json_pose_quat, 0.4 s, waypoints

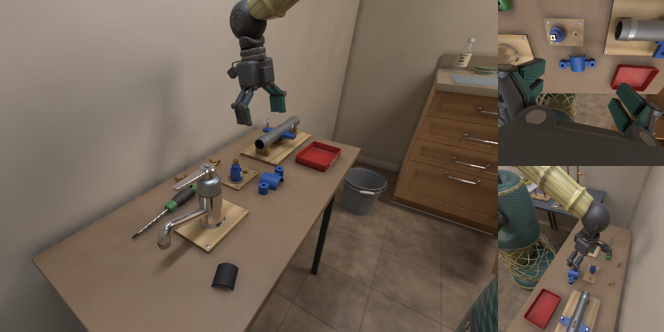R 682 -238 974, -20 -1 -98, -26 -96 6, 112. Camera 351 297 1199, 49 -70 -52, -82 -58 0
{"arm": {"position": [0.682, -0.238, 0.974], "rotation": [0.020, 0.986, -0.131, -0.098], "gripper": 0.112}}

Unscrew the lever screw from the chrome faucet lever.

{"arm": {"position": [0.685, -0.081, 0.974], "rotation": [0.030, 0.984, -0.158, -0.071]}}
